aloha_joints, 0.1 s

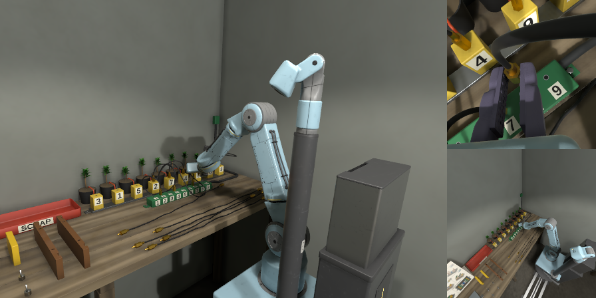R joints 5 19 5 120 -129 34 -52, 616 -91 100, 76 -42 -50, -48 -88 0, 13. Torso joints 326. Base. Camera -342 725 510, 68 -69 -23, -70 -71 5
[0.093, 0.324, 0.082, 2.086, -2.245, 0.587, -0.905, 0.18, 0.326, 0.000, 0.000, 0.000]

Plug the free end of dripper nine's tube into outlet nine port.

[0.151, 0.328, 0.088, 2.111, -2.363, 0.581, -0.821, 0.00, 0.326, 0.000, 0.000, 0.000]
